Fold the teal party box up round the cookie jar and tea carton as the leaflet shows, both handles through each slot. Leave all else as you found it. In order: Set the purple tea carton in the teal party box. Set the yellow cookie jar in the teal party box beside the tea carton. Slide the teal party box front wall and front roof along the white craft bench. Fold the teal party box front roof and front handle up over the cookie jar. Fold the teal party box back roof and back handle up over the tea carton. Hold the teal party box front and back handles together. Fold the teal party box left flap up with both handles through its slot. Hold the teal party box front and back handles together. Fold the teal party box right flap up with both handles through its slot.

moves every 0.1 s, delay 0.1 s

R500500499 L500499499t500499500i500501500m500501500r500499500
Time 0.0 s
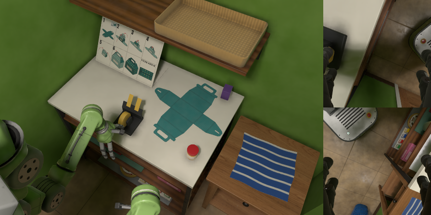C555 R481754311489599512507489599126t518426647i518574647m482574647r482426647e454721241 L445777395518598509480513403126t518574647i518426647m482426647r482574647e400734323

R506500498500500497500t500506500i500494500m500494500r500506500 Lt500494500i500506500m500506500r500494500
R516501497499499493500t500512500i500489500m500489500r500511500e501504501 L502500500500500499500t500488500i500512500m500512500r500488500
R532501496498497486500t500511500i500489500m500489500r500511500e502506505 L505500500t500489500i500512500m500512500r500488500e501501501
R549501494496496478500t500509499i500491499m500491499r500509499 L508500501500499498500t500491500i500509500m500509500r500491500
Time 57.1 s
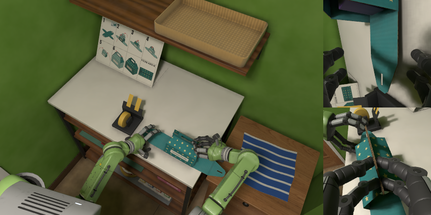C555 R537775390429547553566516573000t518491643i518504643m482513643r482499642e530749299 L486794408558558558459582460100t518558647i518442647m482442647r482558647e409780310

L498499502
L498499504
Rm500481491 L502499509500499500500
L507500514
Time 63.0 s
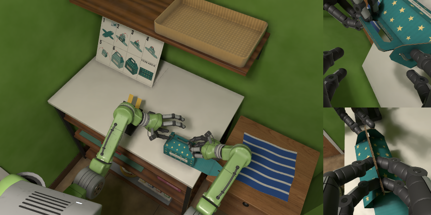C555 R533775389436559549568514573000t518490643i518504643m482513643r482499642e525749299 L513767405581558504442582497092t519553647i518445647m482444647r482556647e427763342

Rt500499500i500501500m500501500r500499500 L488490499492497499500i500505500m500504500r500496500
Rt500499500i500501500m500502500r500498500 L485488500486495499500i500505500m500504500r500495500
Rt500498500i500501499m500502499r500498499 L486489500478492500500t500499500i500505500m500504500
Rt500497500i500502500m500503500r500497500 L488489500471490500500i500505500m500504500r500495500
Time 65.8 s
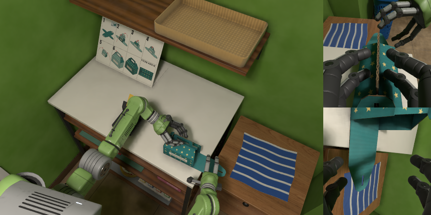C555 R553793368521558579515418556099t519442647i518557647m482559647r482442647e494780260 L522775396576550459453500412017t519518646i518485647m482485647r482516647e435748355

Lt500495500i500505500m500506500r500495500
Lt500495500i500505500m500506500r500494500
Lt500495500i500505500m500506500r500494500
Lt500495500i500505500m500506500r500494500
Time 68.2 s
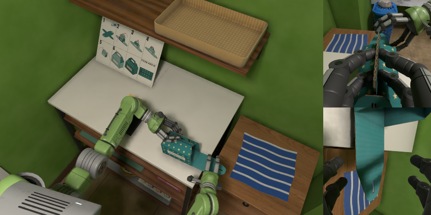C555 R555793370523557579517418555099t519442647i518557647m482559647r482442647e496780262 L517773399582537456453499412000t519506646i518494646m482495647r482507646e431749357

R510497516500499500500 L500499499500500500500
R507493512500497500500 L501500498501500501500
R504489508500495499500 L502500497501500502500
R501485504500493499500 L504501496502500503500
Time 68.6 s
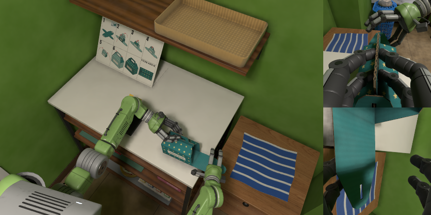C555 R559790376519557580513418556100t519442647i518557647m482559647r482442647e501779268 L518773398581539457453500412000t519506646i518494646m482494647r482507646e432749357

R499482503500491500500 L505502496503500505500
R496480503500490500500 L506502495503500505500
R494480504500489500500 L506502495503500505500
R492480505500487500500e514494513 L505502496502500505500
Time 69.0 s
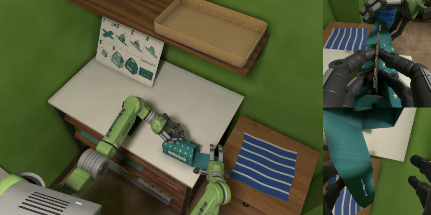C555 R557784378509557581506418557100t519442647i518557647m482559647r482442647e505776272 L520775397578546459453500412000t519506646i518494646m482495647r482507646e434749356

R491479506500485500500e516493515 L504502496502500504500
R489479508500485500500e517491516 L502501497
R487479509500484500500e516489517 L501500498r500467479
R484481510500484501500
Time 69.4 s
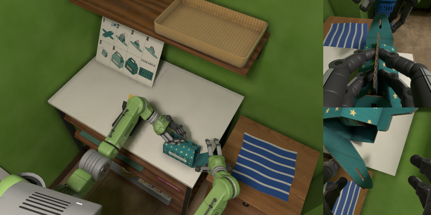C555 R551774382489557581492418557100t519442647i518557647m482559647r482442647e511773278 L522775396577550460453500412000t519507646i518494646m482495647r482507646e435748355

R483482511500484501500
R481483512500485500500
R481485512500486500500
R483489510500489500500
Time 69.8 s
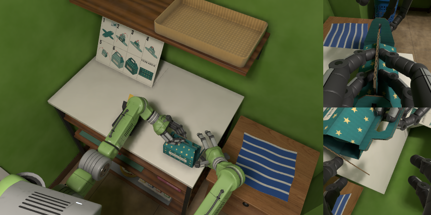C555 R544769386474557578481418554100t519442647i518557647m482559647r482442647e516767285 L522775396577550460453500412000t519507646i518494646m482495647r482507646e435748355

R486493507500492500500
R490496505500495500500
R493498503500497500500
R495499502
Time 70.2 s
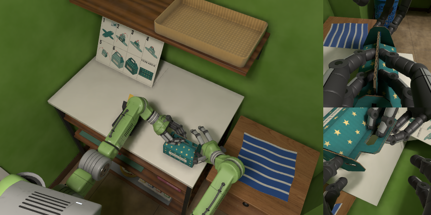C555 R540767389468558575477418553100t519442647i518557647m482559647r482442647e517765288 L522775396577550460453500412000t519507646i518494646m482495647r482507646e435748355

R495500502500499501500
R495500502500499501500
R495500501500499500500
R496500501500499500500
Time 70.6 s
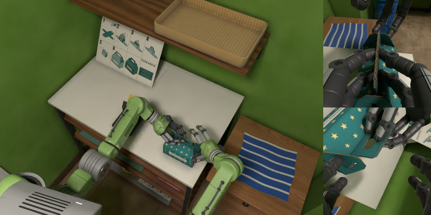C555 R538767390466558574476418553101t518441647i518557647m482559647r482442647e517765289 L522775396577550460453500412000t519507646i518494646m482495647r482507646e435748355

R496500502500499500500
R496500502t500502500
hold
R497500500501500501500
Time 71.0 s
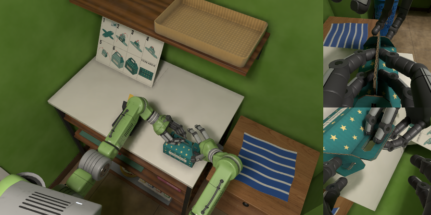C555 R537767390466558574475419553102t518440646i518557647m482559647r482442647e517765289 L522775396577550460453500412000t519507646i518494646m482495647r482507646e435748355

R498500500t501504501
hold
Rt501505501
L499499499500500500500i500534476r500468480
hold
Rt501505501
hold
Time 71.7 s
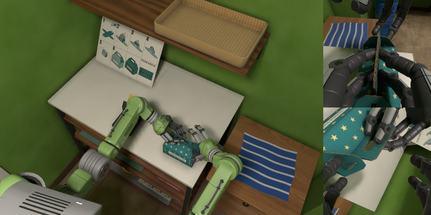C555 R537767390465558574475419552101t518441647i518557647m482559647r482442647e517765289 L521775396577550460453501412000t519507646i518494646m482495647r482507646e434748355

Rt501505501 Lt500481489i500530480m500531480r500472484
R500497497 Lt500492496i500513493m500514493r500487494
R502494493t501506501 Lt500501500i500500501m500500501r500500501
R506488486500502502500t500504500 Lt500501500i500499500m500499500r500501500
R510484479499503503500t499498500 Lt500501500i500499500m500499500r500501500
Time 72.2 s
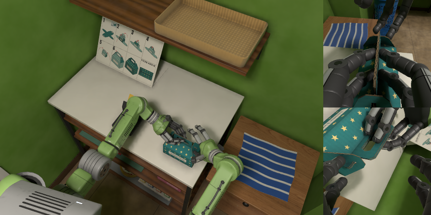C555 R538765388465557574477418552095t519446647i518557647m482559647r482442647e517765288 L521775396577550460453500412001t519509646i518492647m482493648r482509647e434748355

R512482476495509508500t499496500 Lt500501499i500499499m500498499r500502499
R514484476491516515500t500496500 Lt500504499i500496499m500496499r500504499
R514485477489521520500 L497497501t500511500i500488499m500487499r500511499
R514485478488523523500t500499499 L493495503t500516501i500483500m500483500r500515500
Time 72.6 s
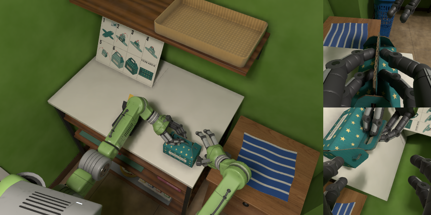C555 R545757377470559575510424564099t519442647i518557647m482559647r482442647e518762284 L521775397577550460453500412016t519517646i518485646m482485647r482516646e434748355

R514485479487525524500 L484489507t500518501i500481500m500481500r500517500
R514486479486525524500 L476485511t500518501i500482501m500482500r500518501
R511487482488521520500 L470480513500497501500t500518500i500482500m500482500r500518500
R509490485491516515500 L467478512500493502500i500486500m500486500r500514500
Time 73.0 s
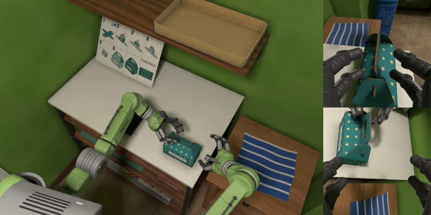C555 R550752369475563573552445565100t519442646i518557647m482559647r482442647e518756281 L511768402577551462456500410061t519540647i518463647m482463647r482537647e430746356

R505494491495510509500 L463475510500485505500t500506500
R502497495498505504500 L459472507501475507500
L458470505501469508500
L460470503501468509500
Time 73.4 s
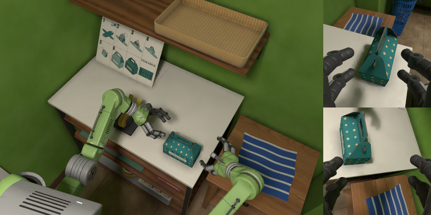C555 R552751367476564573560451563100t519442646i518557647m482559647r482442647e519755280 L496759406581558487485499401070t519543647i518457647m482457647r482542646e420748345

Re501499501 L468475503501473508500e489505476
L479483502501482505500
L489492502500490503500
L496496501
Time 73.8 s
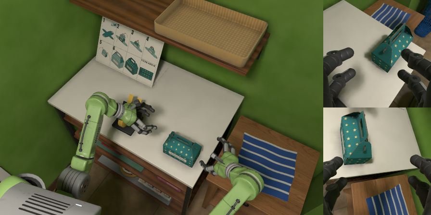C555 R552751367476564573560451563100t519442646i518557647m482559647r482442647e519754280 L486751408576564511515500401070t519543647i518457647m482457647r482542646e417749338

hold
hold
R499499499
hold
hold
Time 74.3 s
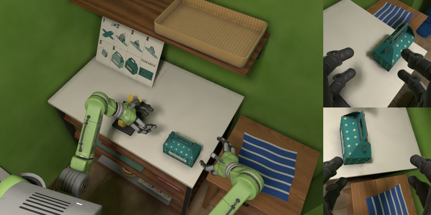C555 R552751367476564573560451563100t519442646i518557647m482559647r482442647e519754280 L486751408576564511515500401070t519543647i518457647m482457647r482542646e417749337

hold
hold
hold
hold
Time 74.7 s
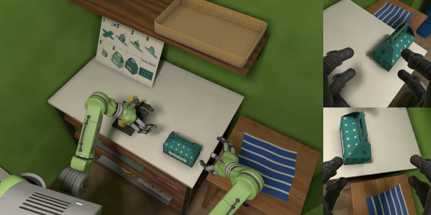C555 R552751368476564573560451563100t519442646i518557647m482559647r482442647e519754280 L487751408576564511515500401070t519543647i518457647m482457647r482542646e417749337

hold
hold
hold
hold
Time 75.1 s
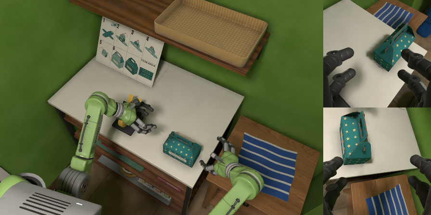C555 R552751367476564573560451563100t519442646i518557647m482559647r482442647e519754280 L486751408576564511515500401070t519543647i518457647m482457647r482542646e417749337

done
